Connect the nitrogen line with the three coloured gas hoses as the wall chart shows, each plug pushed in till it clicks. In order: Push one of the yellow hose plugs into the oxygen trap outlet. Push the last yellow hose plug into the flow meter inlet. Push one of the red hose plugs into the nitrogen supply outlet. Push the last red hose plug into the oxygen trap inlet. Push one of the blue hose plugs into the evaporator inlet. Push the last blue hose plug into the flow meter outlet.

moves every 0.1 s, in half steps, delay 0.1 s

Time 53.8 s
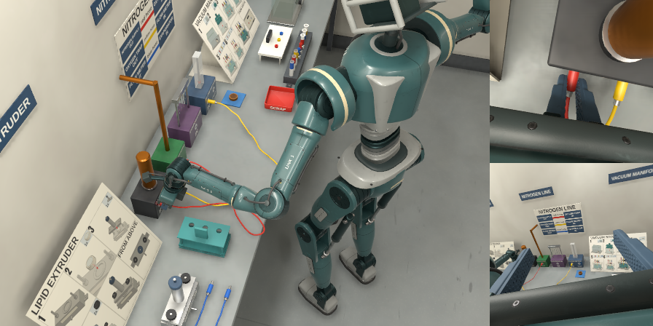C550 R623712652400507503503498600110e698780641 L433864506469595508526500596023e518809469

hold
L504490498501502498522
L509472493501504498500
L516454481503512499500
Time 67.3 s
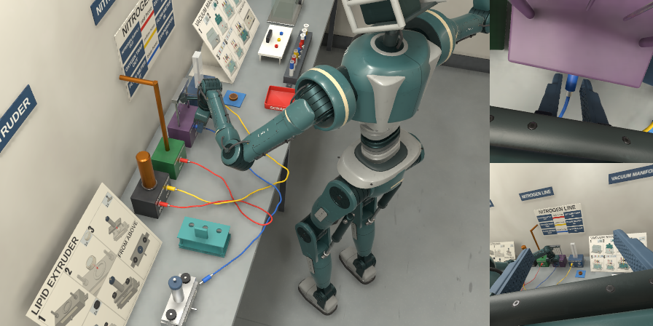C550 R623712652400507503503498600110e698780641 L456864592477597506526500596026e493815518

L501498498500500500522
L506482494
L509464484500498500500
L512450463498490499500
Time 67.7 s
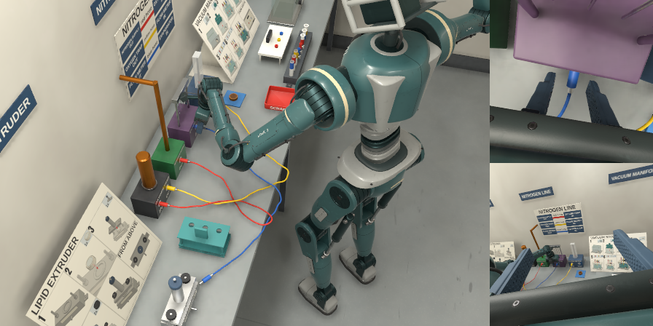C550 R623712652400507503503498600110e698780641 L457860591477597506526500597048e492814516

L516444440497484501500e488480449
L520454419495482501500
L520470403495480501500
L518482397496480500500
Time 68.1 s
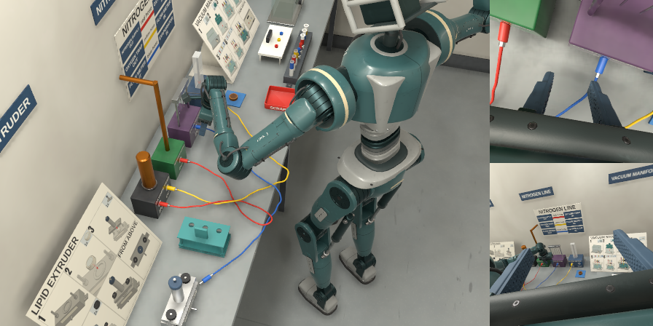C550 R623712652400507503503498600110e698780641 L461850574475597500513503599048e491809502

L518492395496480500500
L518498395495480501500
L518500395495480501500
L519500400496480500500
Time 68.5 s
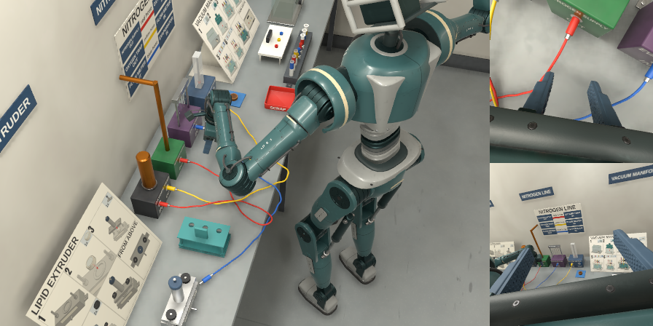C550 R623712652400507503503498600110e698780641 L465849551475597493498506600048e495798481

L519500409496482500500e539466430
L518502406494482499500e562502437
L517502396494480499500
L517500392495480501500
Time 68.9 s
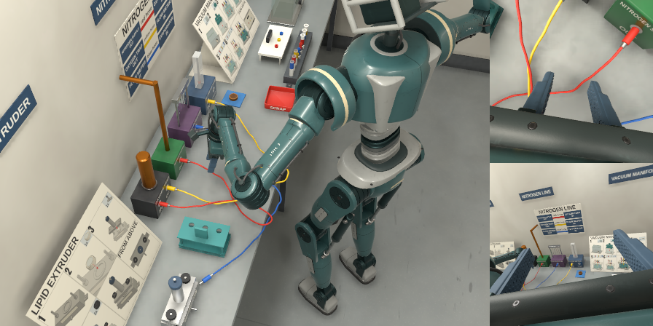C550 R623712652400507503503498600110e698780641 L469848527477596487482509598048e507795466

L520502391495480501500
L520502391493480500500
L519502393493478500500
L519504393493480500500e601518478
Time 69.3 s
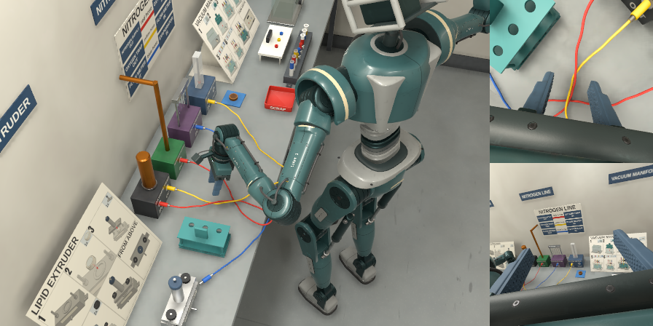C550 R623712652400507503503498600110e698780641 L474849503479596480467513593048e529796455

L519504393496480500500e605534494
L519504396497480501500e605542511
L520502398496482502500e597536517
L517502399498484503500e583528521
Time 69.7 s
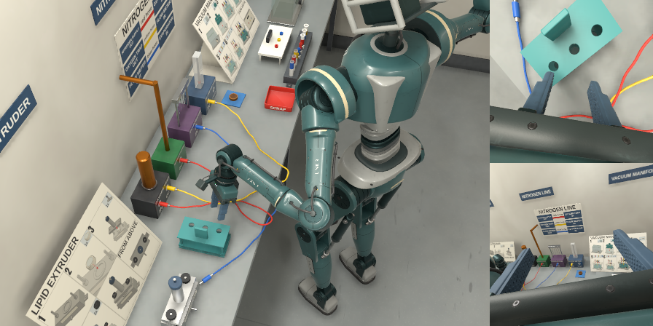C550 R623712652400507503503498600110e698780641 L478849483481595476455514588048e552804456

L513504399501484505500e572532528
L502512402502484508500e554526527
L490520406504486509500e533530531
L480532416505486512500e514534531
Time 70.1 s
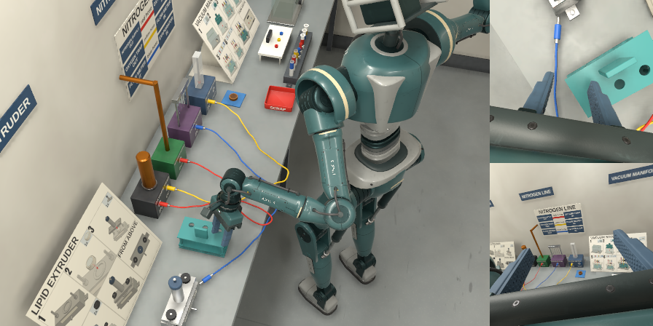C550 R623712652400507503503498600110e698780641 L479852461479595476445509583048e564810463

L474544429506486513500
L475544448505490512500
L481536468504492509500
L489520487
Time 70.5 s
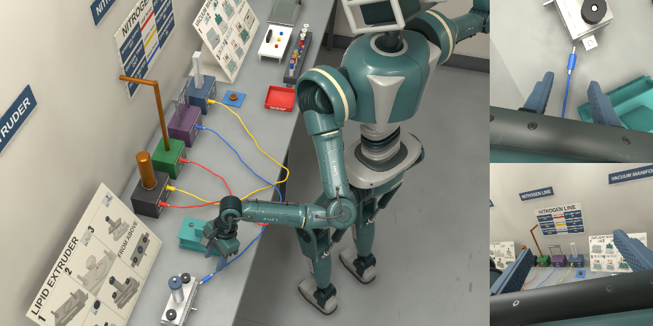C550 R623712652400507503503498600110e698780641 L474861449474594478437501578048e564815466

hold
hold
L499500502
hold
hold
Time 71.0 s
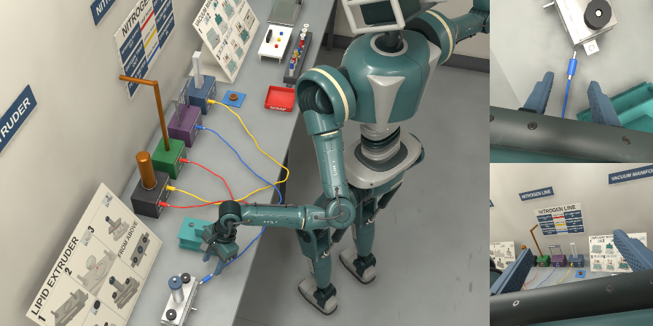C550 R623712652400507503503498600110e698780641 L474862448473594478437500578048e563815466

L499500502
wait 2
L497514498500500500476
L494530494
L491540492
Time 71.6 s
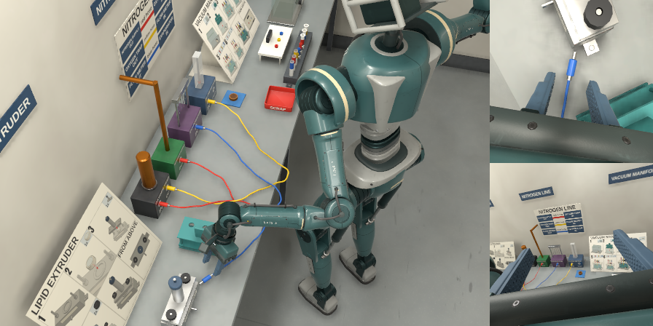C550 R623712652400507503503498600110e698780641 L473865448473594478437500578035e563816467

L491544492
L491538492
L492528493
L494522494
